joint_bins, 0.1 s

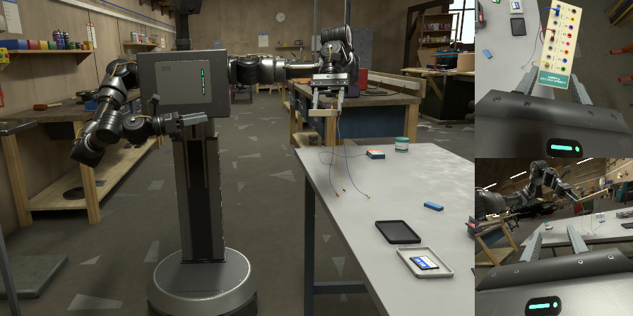R joints 46 13 -39 98 -52 20 -127, 469 101 226, -19 98 10, 98 19 -1, 50. L joints 65 81 -37 114 -75 -1 -79, 522 479 242, 65 -23 -73, -34 -94 -2, 60. Torso joints 722. Camera 1648 224 420, -96 -2 -27, 0 100 -4

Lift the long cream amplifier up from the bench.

126 118 123 118 134 128 120 115 129 127 129 126 126 137 116 104 128
